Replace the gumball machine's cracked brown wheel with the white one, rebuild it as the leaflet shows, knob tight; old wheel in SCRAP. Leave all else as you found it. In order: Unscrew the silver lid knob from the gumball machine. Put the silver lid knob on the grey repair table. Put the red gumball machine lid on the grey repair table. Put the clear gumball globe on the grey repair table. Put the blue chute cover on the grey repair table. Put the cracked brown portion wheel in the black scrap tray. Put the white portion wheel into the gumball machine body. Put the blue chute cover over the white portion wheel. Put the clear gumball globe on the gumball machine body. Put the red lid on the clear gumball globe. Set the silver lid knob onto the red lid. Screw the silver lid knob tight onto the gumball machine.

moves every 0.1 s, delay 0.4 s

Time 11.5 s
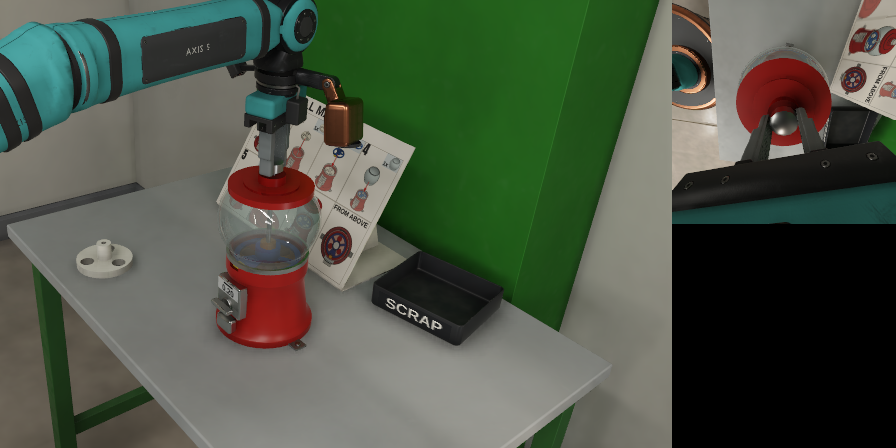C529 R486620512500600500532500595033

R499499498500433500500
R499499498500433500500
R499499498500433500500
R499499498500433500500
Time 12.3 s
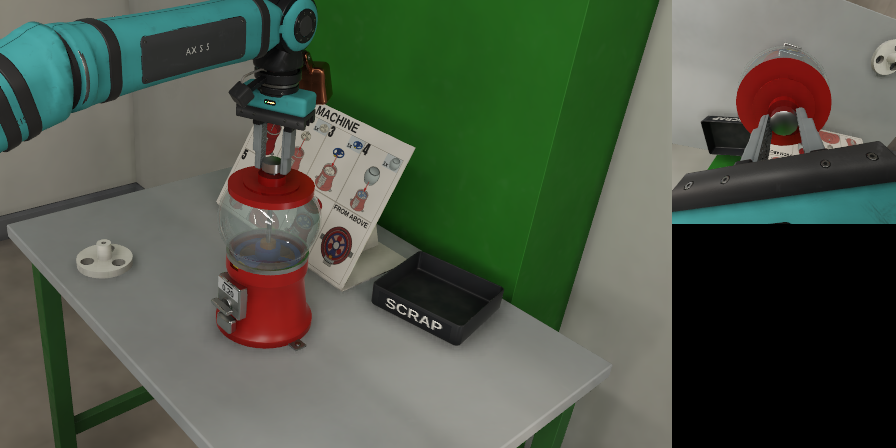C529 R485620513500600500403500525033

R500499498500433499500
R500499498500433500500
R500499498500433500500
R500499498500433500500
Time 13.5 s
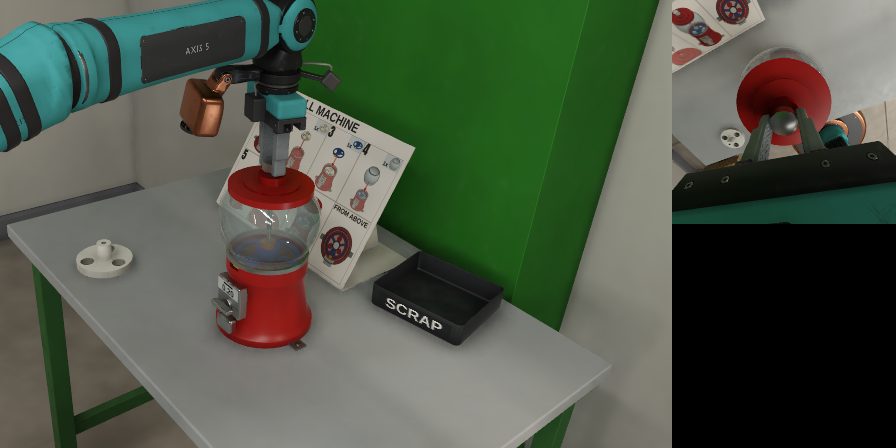C529 R485620512500600500558500418033

R500500499500500500513
hold
hold
hold
R499498498500504500500
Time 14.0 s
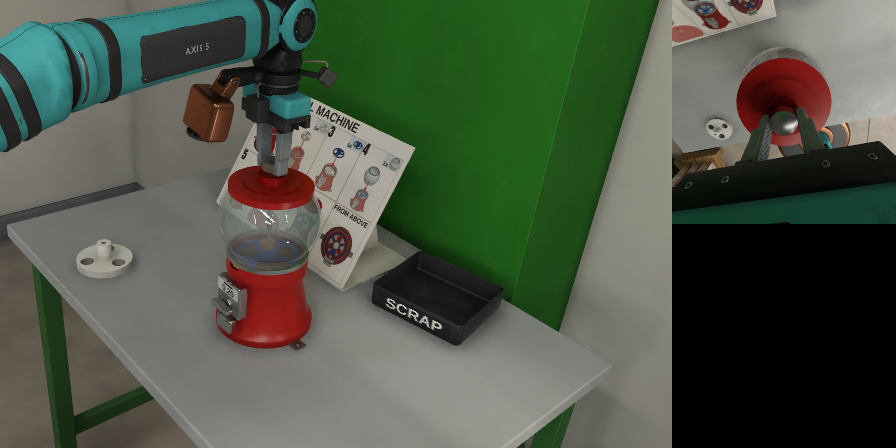C529 R485620512500600500567500426033

R499498499500523500500
R499498499500545500500
R499499499500561500500
R500499499500566500500
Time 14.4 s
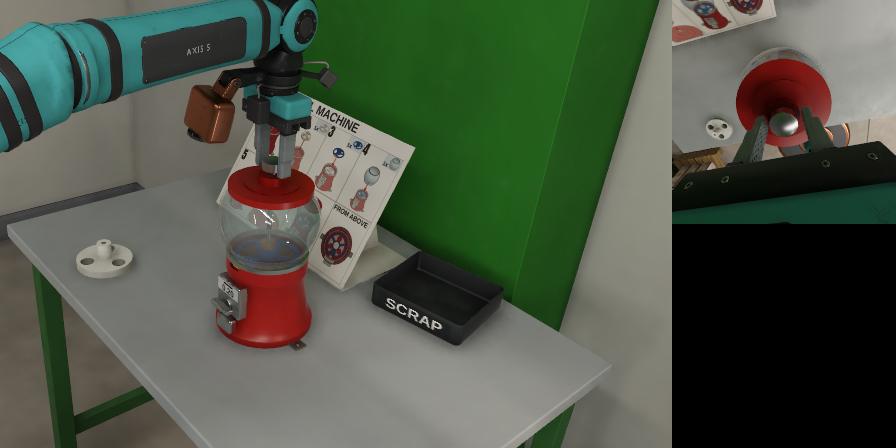C529 R486620512500600500567500426046

R500499499501567500500
R500499499501567500500
R499499498501567500500
R499499498500567500500
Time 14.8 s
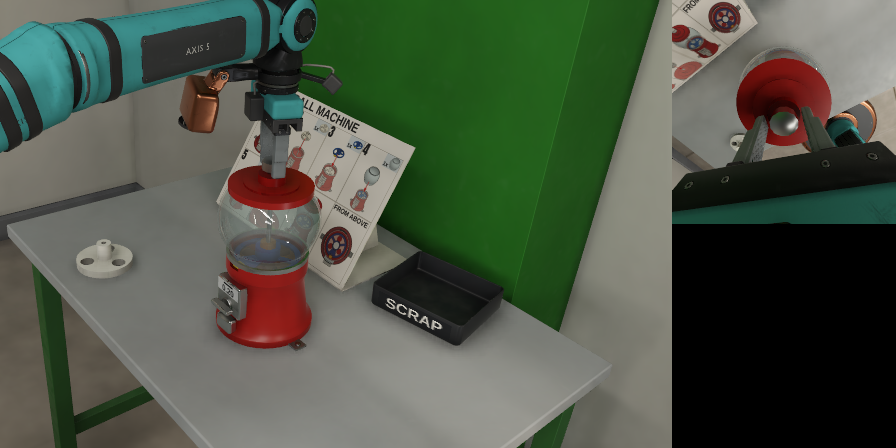C529 R485620512500600500530500404046

R499498499500567500500
R499498499500567500500
R499499499500567499500
R500499498500567499500
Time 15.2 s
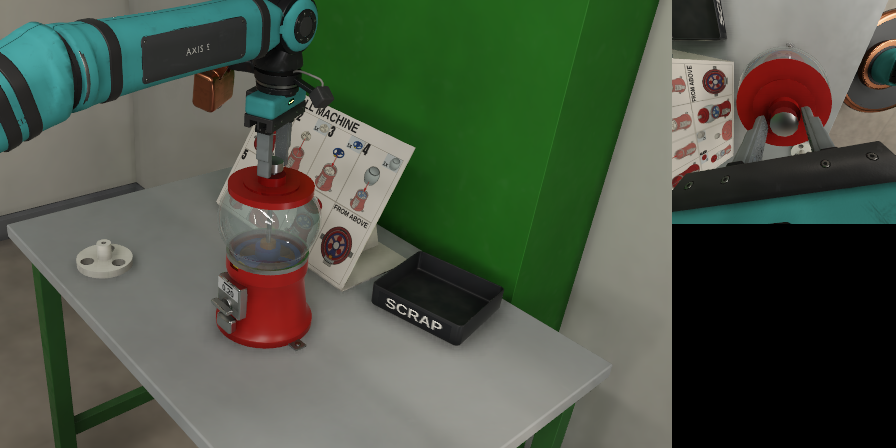C529 R485620512500600500450500413046

R500499499501567499500
R500498499501567500500
R499499499501567500500
R499499499500567500500
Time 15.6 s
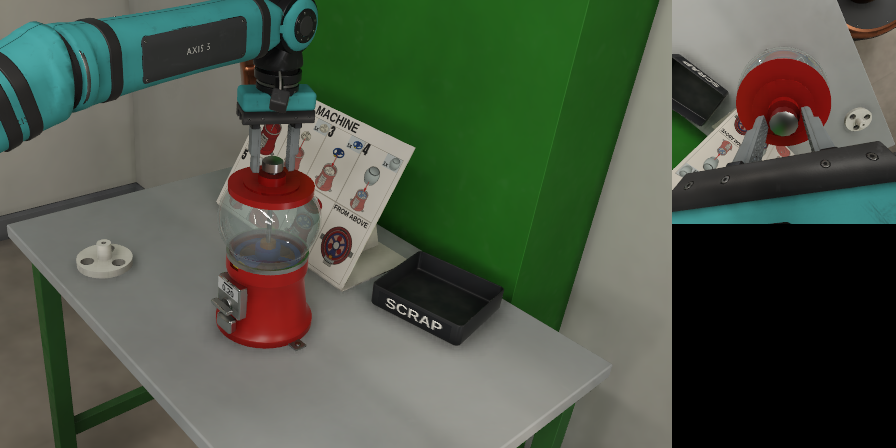C529 R485620512500600500403500478046

R499499499500567500500
R499498499500567500500
R499498499500567500500
R499499499500567500500
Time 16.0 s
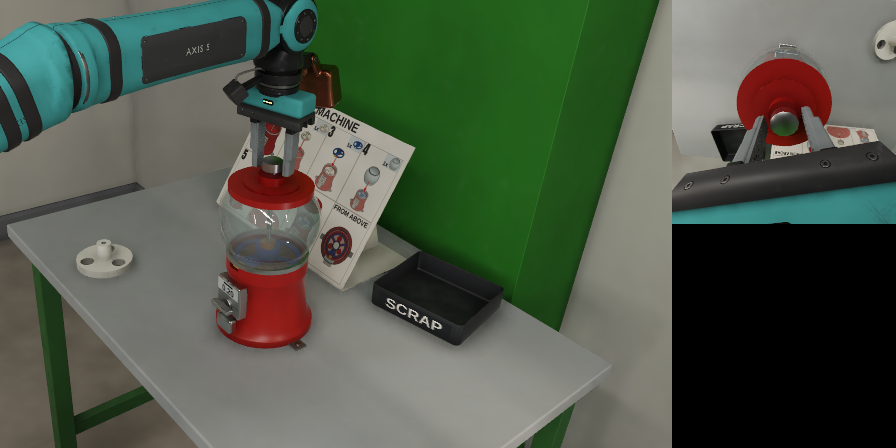C529 R486620512500600500417500556046

R500499499499567500500
R500499499499567500500
R500499499500567500500
R499499499500567500500
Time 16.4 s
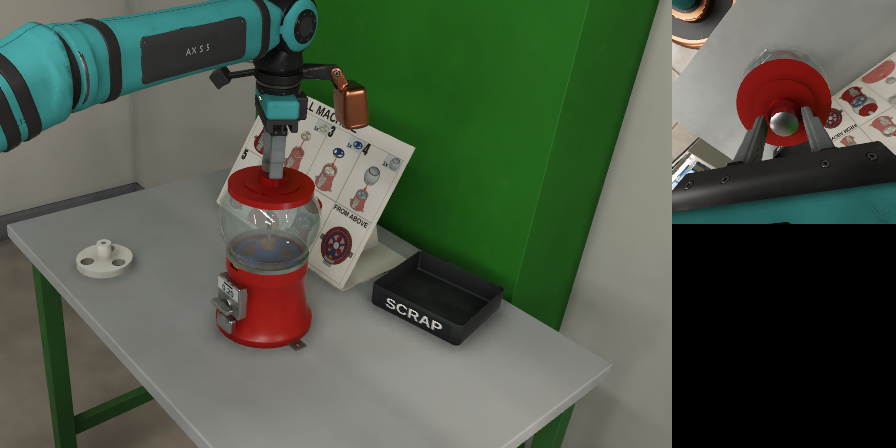C529 R485620512500600501485499599046

R499499498500567500500
R499498499500567500500
R500498499500566500500
R500498499500563500500
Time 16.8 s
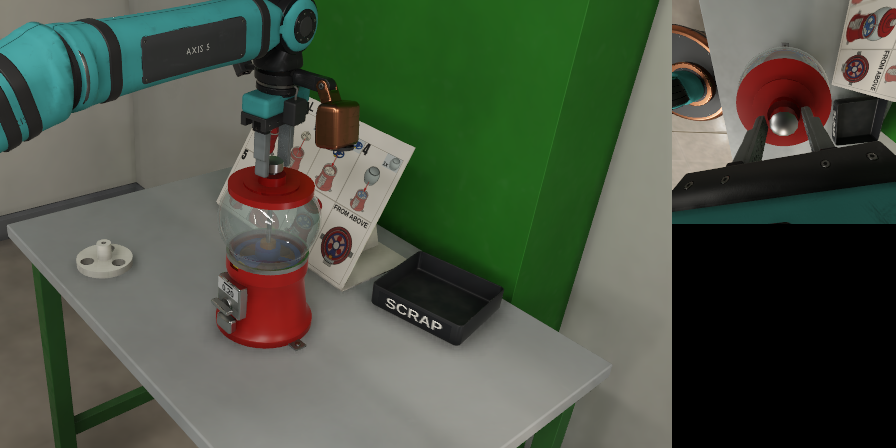C529 R486620512500600500563500578046

R500499499500544501500
hold
R499499499500506501500
R499499498500501500460
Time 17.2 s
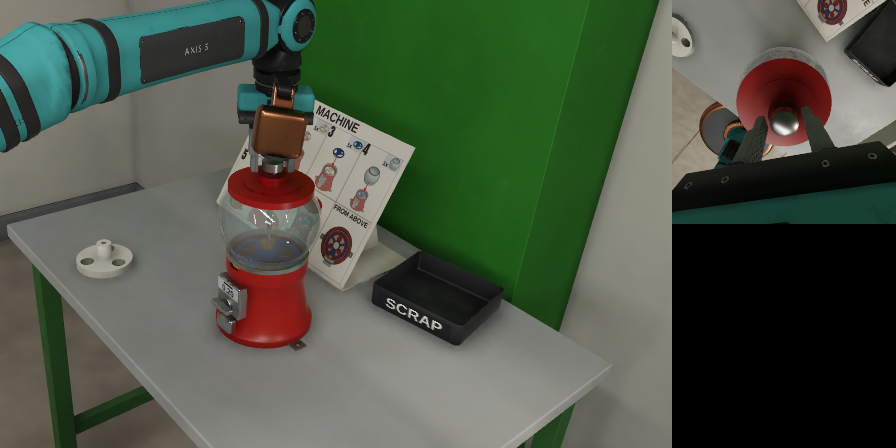C529 R485620512501600500600499507046

R499499498500500500460
R499499499500500500460
R500499499500500500490
R500499499500496500490
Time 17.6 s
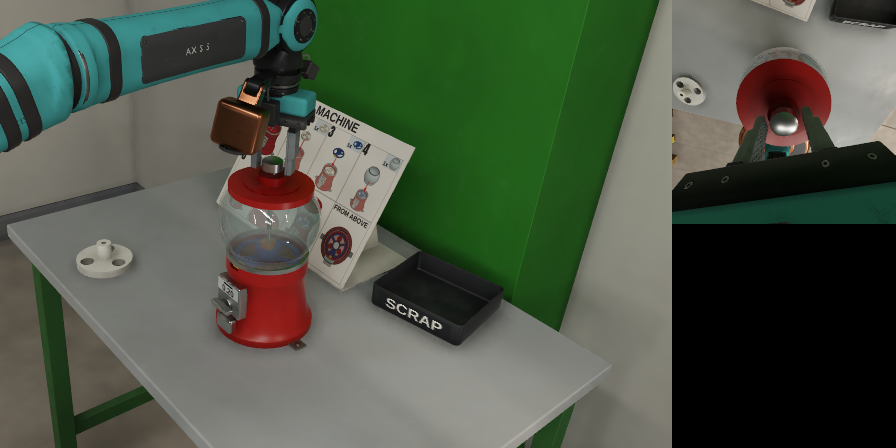C529 R485620512500600500595500469046

R500499499500477500490
R500499499500455500500
R499499499500439500500
R499499499500434500500
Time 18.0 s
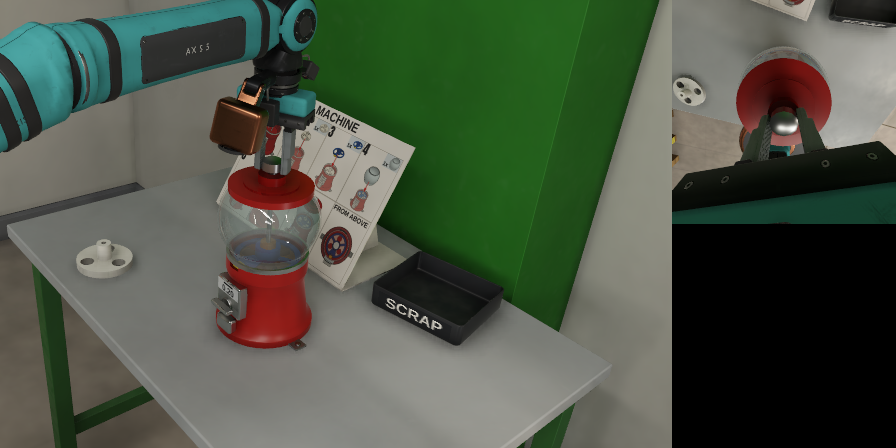C529 R485620512500600500595500468033

R499499499500433500500
R499499499500433500500
R499499499500433500500
R499499499500433500500
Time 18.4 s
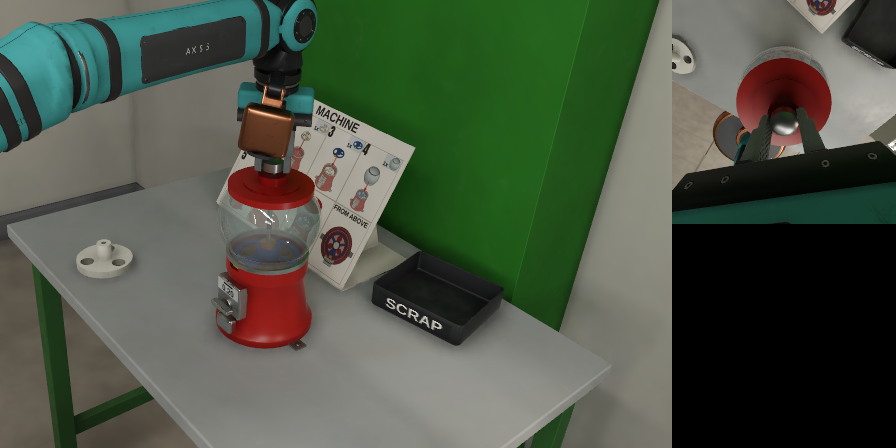C529 R485620512500600500599500511033

R499499499500433500500
R499499499500433500500
R499499499500433500500
R499499498500433500500
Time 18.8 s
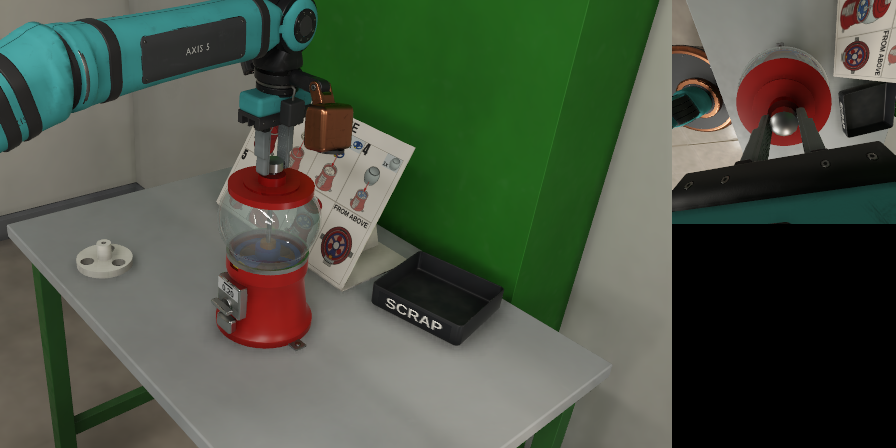C529 R485620512500600500559500581033

R499499498500433500500
R499499498500433500500
R499499498500433500500
R499499498500433500500
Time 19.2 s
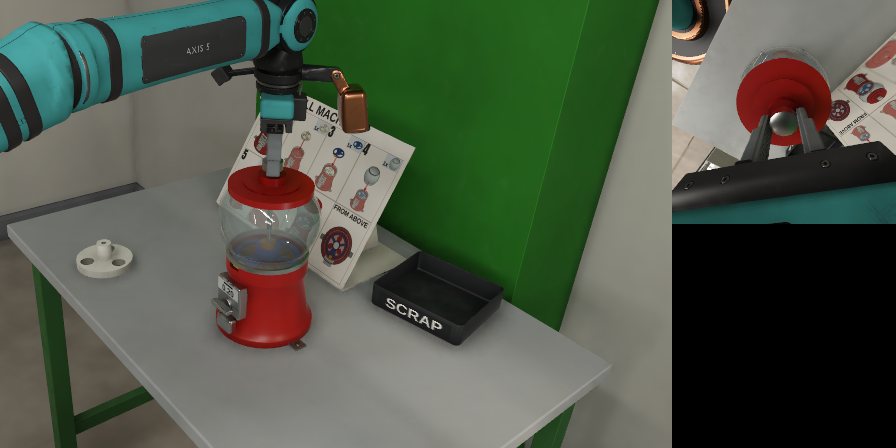C529 R486620512500600500481500598033

R499499498500433500500
R499499498500433500500
R499499498500433500500
R499499498500433500500
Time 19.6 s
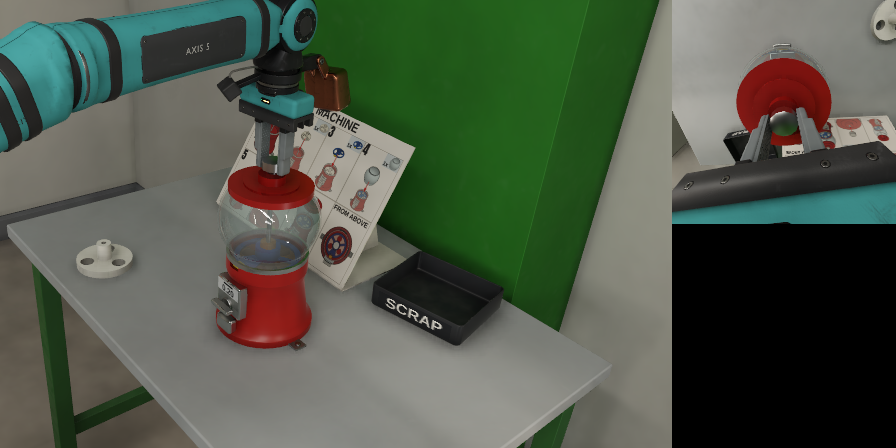C529 R485620513500600500415500553033

R499500498500433500500
R500500498500433500500
R500500498500433500500
R500500498500433500500
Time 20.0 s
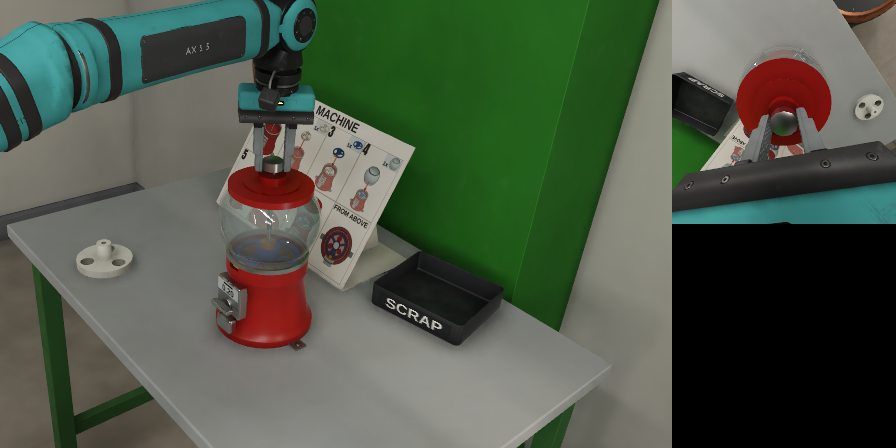C529 R485620513500600500403500474033

R500500498500433500500
R500500498500433500500
R500500499500433500500
R500500499500437500500
